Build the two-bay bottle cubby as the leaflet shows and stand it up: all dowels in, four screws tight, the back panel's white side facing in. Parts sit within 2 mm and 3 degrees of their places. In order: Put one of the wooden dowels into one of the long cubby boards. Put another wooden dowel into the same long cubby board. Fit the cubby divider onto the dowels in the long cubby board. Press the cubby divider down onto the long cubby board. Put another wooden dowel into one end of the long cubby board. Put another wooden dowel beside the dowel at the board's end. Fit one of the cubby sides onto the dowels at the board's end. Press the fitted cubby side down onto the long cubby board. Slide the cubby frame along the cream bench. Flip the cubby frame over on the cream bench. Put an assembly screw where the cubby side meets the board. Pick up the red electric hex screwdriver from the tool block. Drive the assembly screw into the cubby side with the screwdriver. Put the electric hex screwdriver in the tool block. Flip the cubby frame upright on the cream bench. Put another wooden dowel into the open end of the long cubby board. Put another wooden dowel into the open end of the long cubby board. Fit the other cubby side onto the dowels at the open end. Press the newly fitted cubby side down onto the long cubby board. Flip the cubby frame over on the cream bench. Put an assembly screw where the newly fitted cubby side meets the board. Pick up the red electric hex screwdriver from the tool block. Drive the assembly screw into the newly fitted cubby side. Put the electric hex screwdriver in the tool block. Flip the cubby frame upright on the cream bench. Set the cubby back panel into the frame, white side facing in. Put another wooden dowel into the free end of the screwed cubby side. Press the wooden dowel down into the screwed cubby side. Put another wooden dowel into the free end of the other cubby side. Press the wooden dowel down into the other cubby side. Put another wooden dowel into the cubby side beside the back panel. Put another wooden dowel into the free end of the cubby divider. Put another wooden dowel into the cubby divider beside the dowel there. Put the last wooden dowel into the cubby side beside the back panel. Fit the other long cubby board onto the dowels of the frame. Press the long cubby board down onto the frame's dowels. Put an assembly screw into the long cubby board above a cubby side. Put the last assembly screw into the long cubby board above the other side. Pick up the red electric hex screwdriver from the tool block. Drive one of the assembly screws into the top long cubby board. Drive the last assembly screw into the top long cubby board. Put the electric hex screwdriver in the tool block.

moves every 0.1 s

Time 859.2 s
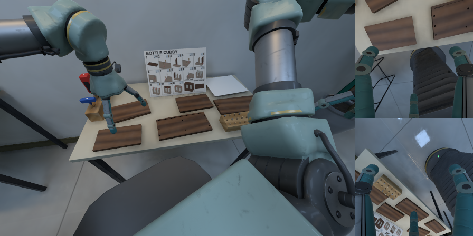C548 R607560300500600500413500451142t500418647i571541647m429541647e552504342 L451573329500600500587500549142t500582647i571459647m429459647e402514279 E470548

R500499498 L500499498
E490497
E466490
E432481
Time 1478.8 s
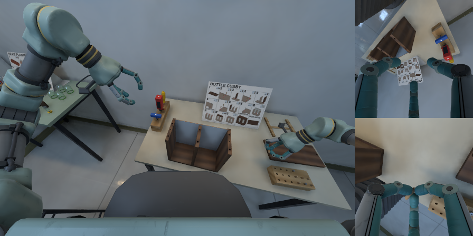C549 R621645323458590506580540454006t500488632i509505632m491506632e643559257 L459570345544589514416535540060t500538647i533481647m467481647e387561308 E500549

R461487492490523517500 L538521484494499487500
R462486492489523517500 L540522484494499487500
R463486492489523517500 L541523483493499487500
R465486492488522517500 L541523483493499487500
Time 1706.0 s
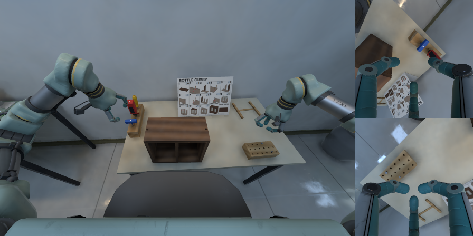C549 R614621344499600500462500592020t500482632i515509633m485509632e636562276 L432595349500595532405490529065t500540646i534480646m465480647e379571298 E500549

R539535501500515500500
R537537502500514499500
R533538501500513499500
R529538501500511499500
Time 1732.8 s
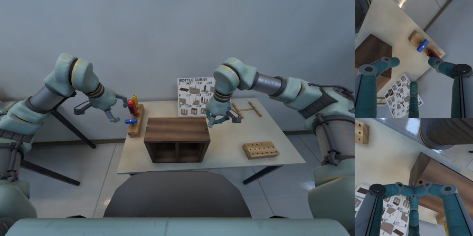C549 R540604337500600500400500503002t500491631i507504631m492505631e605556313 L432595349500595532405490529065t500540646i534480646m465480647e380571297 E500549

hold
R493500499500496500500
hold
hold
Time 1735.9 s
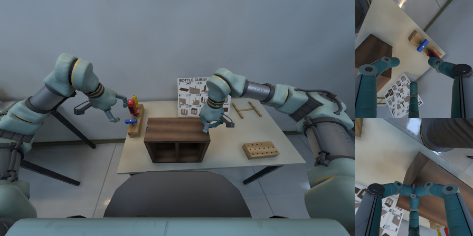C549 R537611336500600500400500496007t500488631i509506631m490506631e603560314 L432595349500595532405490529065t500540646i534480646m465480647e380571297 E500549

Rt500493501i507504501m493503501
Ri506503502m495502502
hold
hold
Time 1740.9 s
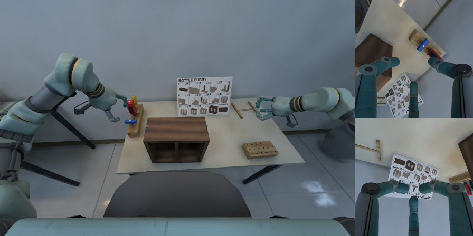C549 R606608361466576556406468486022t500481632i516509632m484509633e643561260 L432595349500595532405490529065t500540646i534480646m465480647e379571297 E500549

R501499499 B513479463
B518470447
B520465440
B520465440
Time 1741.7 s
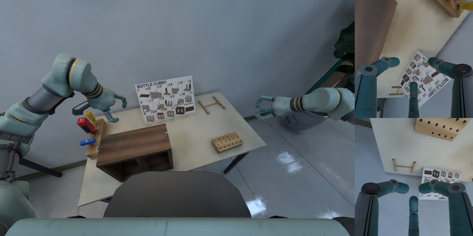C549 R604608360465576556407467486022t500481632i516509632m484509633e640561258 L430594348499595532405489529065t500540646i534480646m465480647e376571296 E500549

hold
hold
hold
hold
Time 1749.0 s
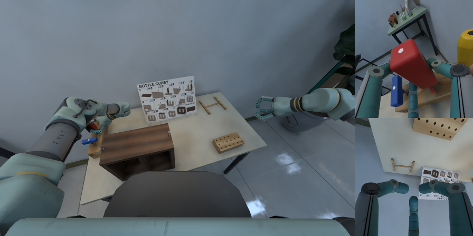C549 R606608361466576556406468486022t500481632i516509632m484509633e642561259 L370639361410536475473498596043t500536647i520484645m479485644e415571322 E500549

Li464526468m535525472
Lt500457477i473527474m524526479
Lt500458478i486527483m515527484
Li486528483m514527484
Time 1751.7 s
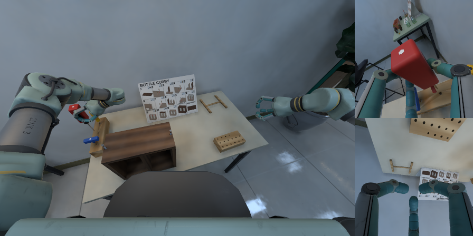C549 R605609360465576555407467486022t500481632i516509632m484509633e640561256 L369615359410535475473499596029t500537646i506486641m493486641e405550318 E500549

B467533501
B472528501
L502499501 B483518500
hold
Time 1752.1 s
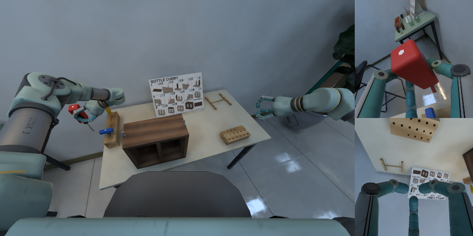C548 R607606362467576556406469486022t500481632i516509632m484509633e646561262 L371616362410537476473498596030t500537646i506486641m493486641e411551325 E500549

hold
hold
hold
hold
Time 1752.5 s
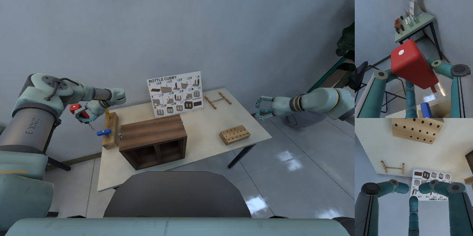C549 R605609361465576555407467486022t500481632i516509632m484509633e640561257 L370616360410535475473499596030t500537646i506486641m493486641e406551320 E500549

L493497492
hold
hold
hold
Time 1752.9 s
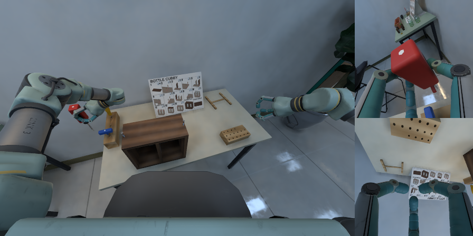C549 R606607361466576556406468486022t500481632i516509632m484509633e643561260 L370616361410536475473498596030t500537646i506486641m493486641e409551322 E500549

hold
hold
hold
hold
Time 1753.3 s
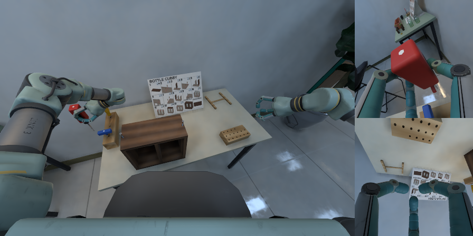C549 R606608361466576556406468486022t500481632i516509632m484509633e642561258 L370616360410536475473498596030t500537646i506486641m493486641e407550321 E500549

R492496492501501505500t500496500i504502500m496502500 L500484496501499499500
R486495487501502511500t500488501i511506500m489507500 L501470495501497499500
R478495481501503515500t500484505i514508505m486509505 L503457492503495498500
R472496476501503517500 L504451489504493497500
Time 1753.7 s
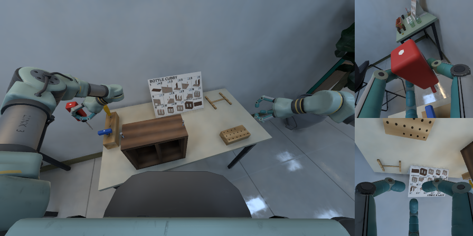C549 R603607358461572557409460488041t500471634i525514633m475514634e643560255 L371609359411537474471498596030t500537646i506486641m493486641e407545320 E500549

R467498473501503516500 L506452484505490495500
R464499473501502516500 L507455480506487494500
R463500474501502515500m499500500 L510460476507484493500
R462501475500502514500 L513465474508481492500
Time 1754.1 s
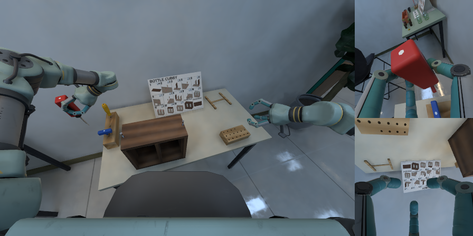C549 R592607351450564559417445489055t500465637i531518637m469518637e644558250 L373596354417544466459494591030t500537646i506486641m493486641e403532317 E500549

R462502474500502513500 L516470472508478491500
R461502474500501513500 L519475471508476491500
R460502473500501513500 L522479470508474492500
R458503473500501514500 L524482470508473492500
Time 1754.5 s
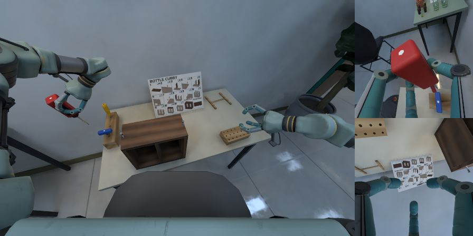C549 R580608343443556560425434491055t500464637i531518637m469518637e645557247 L379588345432555451438491578030t500537646i506486641m493486641e400524313 E500549

R456503473500501514500 L525484472507473493500
R455504473499500514500 L525486474506473493500
R455504474499500513500 L526488476505474493500
R456503475499499513500 L527489478504474494500
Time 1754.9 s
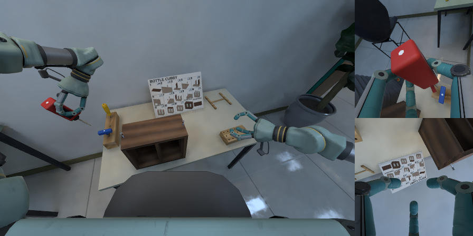C549 R566609336436548560436424492055t500464637i531518637m469518637e645559247 L387584337453563439417492556030t500537646i506486641m493486641e396521309 E500549

R456503475499499513500 L529489479503473494500
R456503476499499513500e494539500 L531489479502471494500
R455504476499500513500e490552496 L532488481502470494500e490500492
R454505476498500513500e485564491 L533487482501470495500e489501492
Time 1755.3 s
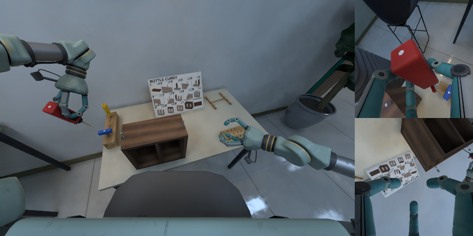C549 R552610329429539559447416492055t500464637i531518637m469518637e643569247 L398581330477568430404497529030t500537646i506486641m493486641e392520306 E500549

R455505476498500513500e480570487 L533487484500471495500e489501492
R455505477498500513500e473573484 L532487486498472495500e490506493
R456505479498500513500e468573484 L532488489497473495500e489508493
R456504481498499513500e463570484 L532488491496473495500e486513493
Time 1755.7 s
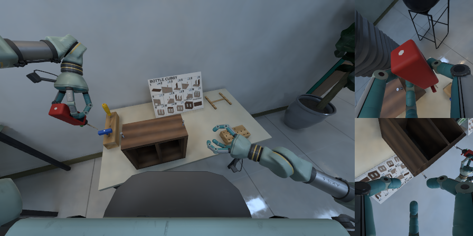C549 R538612322424530558459409494055t500464637i531518637m469518637e636591243 L408578326503567426400502498030t500537646i506486641m493486641e388521303 E500549

R457504483498499512500e458567484 L533486493496472495500e484517492
R457504484498498512500e454563484 L533485494495471495500e482520491
R457504485498498512500e450560484 L532484495493471495500
R456504487498498513500e446556485 L531483497492472495500
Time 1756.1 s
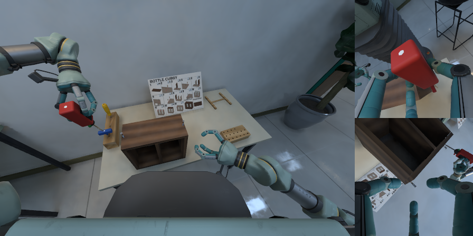C549 R524613317420521557472404495055t500464637i531518637m469518637e623611237 L420574324529563428405506468030t500537646i506486641m493486641e382527300 E500549

R456505490498498513500e443552486 L529483499491473495500
R456504493498498513500e442546489 L528483501491474495500
R456504498497497513500e447537497 L526483502490475495500
R458503503497497513500e455529507 L525483504490476494500
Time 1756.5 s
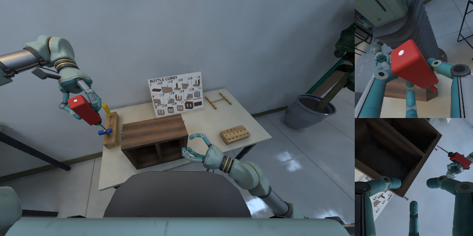C549 R510615315417510554486401497055t500464637i531518637m469518637e605626233 L429569325552554433419507442030t500537646i506486641m493486641e377536297 E500549

R461502509497497512500 L524484505489477494500
R467502513498497511500 L522486506489477494500
R477501511498498508500 L520489507489479494500
L517491507490482495500
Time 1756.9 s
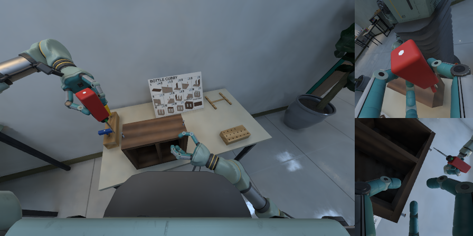C549 R499615319414501552498400500055t500464637i531518637m469518637e595633238 L437565327570543443435503424030t500537646i506486641m492486641e374542294 E500549

L512494505493488496500
hold
hold
hold
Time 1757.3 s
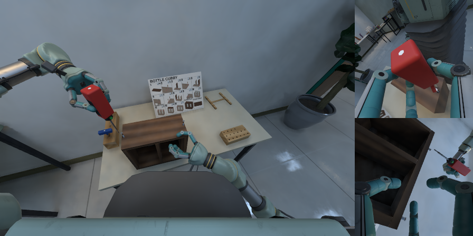C549 R498615320414500551500400500055t500464637i531518637m469518637e594633239 L440563329577537448444501417030t500537646i506486641m492486641e373544292 E500549

hold
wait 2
R502499499 L502498498
R503499499 L504498498i496531488m504531487
R504499499
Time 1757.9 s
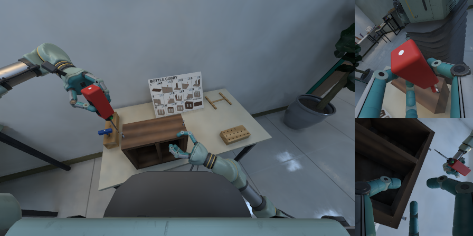C549 R498615320414500551500400500055t500464637i531518637m469518637e594633239 L440564329577537448444501417030t500537646i506486641m492486641e373544292 E500549

R503499499
hold
hold
R499498506 L503500499501500501500
R497498514 L504502499502500501500
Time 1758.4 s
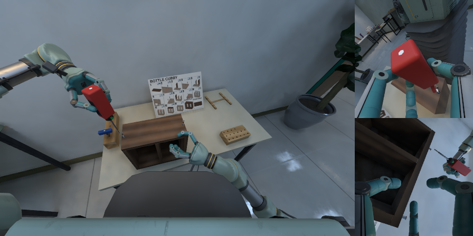C549 R498616320414500551500400500055t500464637i531518637m469518637e594633239 L440564329577537448444501417030t500537646i505486641m492486641e373544292 E500549

R495497522501499500500e496500528 L506503500503500502500
R495497526e496499532 L506503500503500502500
R495498526e496498531 L505502500
R496498523e495499525
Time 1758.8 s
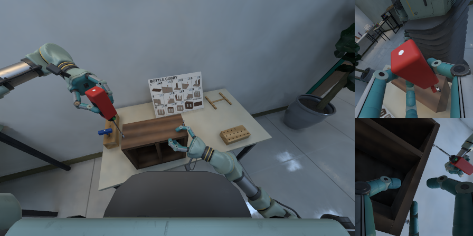C549 R497615328414500551500400500055t500464637i531518637m469518637e593633247 L442565329576540449444502417030t500537646i505486641m492486641e373544293 E500549

R497498515500500501500
hold
hold
Rt500502498i497498495m503498495
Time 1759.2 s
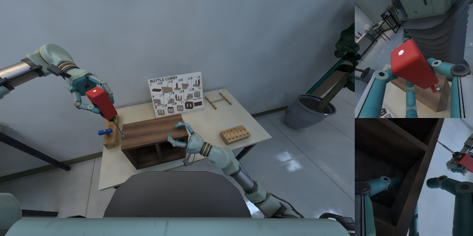C549 R496615332414499551500400500055t500464637i531518637m469518637e592633251 L442566329576540449444502417030t500537646i505486641m492486641e373544292 E500549

Rt500505495i496498495m504498495
Rt500505496i496498496m504498496
Ri496498499m504498499
Ri496497500m504497500
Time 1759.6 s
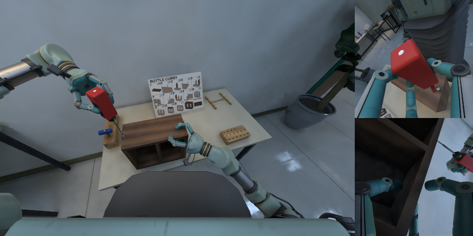C549 R496615332414499551500400500045t500469633i526515633m473515633e592633251 L442566329576540449444502417030t500537646i505486641m492486641e373544293 E500549

Rt500501500i496497500m504497500
Rt500502500i496497500m504497500
Rt500502500i495498500m505498500
Rt500505500i495498500m505498500
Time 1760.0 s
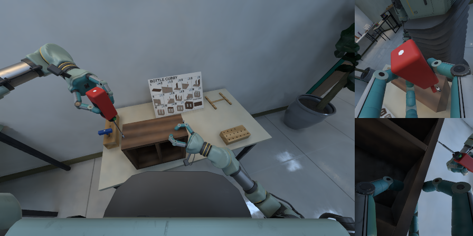C549 R496615332414499551500400500036t500471633i521512633m478512633e592633251 L442566329576540449444502417030t500537646i505486641m492486641e373544293 E500549

Rt500506500i495498500m505498500
Ri496497500m504497500
Rt500504500i496497500m504497500
Rt500504500i496497500m504497500
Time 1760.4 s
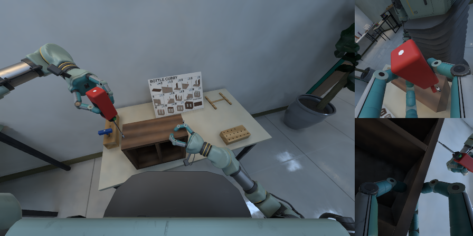C549 R496615332414499551500400500024t500477633i516509633m484509633e592633251 L442566329576540449444502417030t500537646i505486641m492486641e373544293 E500549

Rt500504500i495498500m505498500
Rt500500499i495497500m505498500
Rt500499499i495497499m500500499
Ri495496499
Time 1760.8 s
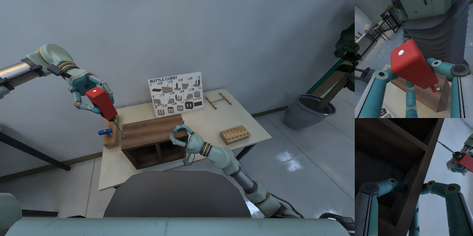C549 R496615332414499551500400500018t500478633i511507633m487508633e592633251 L442566329576540449444502417030t500537646i505486641m492486641e373544293 E500549

Ri495496499
Ri495496499m499500500
Ri495496499
Ri495495499
Rt500507498i493494494m506497497
Rt500516492i483488482m517490487
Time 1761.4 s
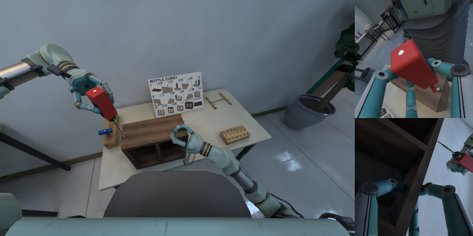C549 R496615332414499551501400500013t500479632i506507634m488507631e592633251 L442566329576540449444502417030t500537646i505486641m492486641e373544293 E500549

Rt500523485i476483469m525486476
Rt500523482i477481468m522485475
Rt500525482i476480469m524484474
hold
hold
Rt500524481
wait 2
L501499499
L502499500
Rt500524480i477479470
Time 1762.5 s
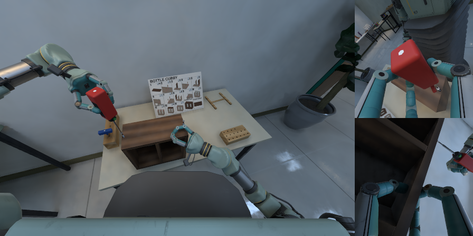C549 R496615332414499551500400500010t500481633i503508632m492508631e592633251 L442566329576540449444502417030t500537646i505486641m492486641e373544293 E500549

hold
hold
hold
L501498498
L501499498
